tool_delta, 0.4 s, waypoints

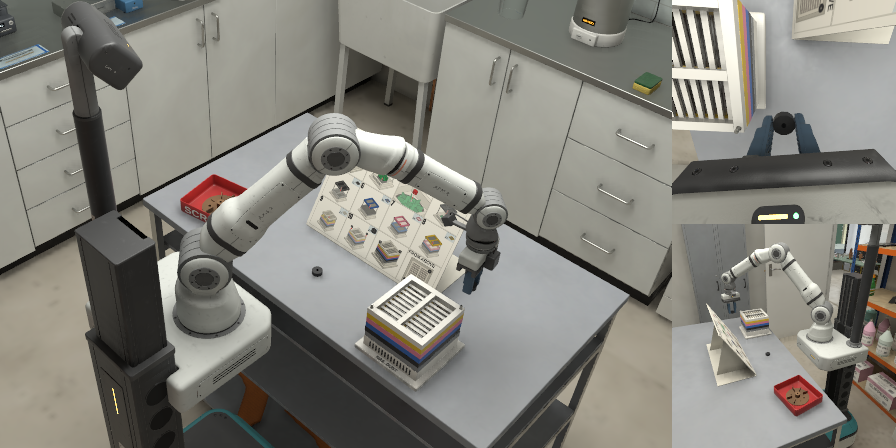R 381 1278 1308, 0 100 0, 57 0 82, 27. Base. Camera 2283, 4 65 76, 100 -6 0

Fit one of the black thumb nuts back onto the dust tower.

R496435474500500464490 B500500500
